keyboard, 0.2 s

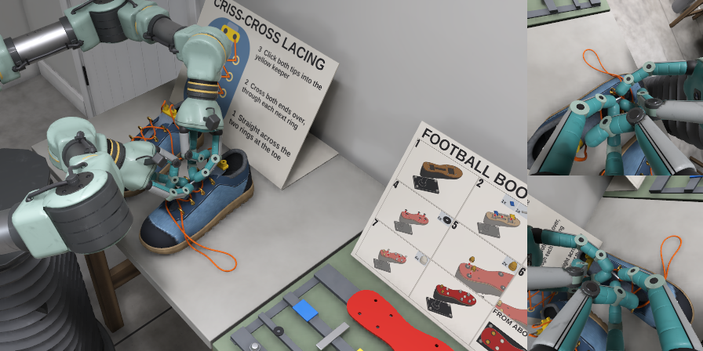R -149 873 882, 75 62 25, -46 75 -48, 18, tips 0 24 115, 12 7 147, -12 7 146. L -134 867 895, -12 82 -55, -63 -50 -60, 12, tips 0 -28 100, 6 -4 145, -5 -5 145. Base. Camera 1000, 0 70 72, 100 0 0

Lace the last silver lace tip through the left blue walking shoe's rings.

R> x13 index -9 -6 -4 middle 9 -6 -3 L> z11
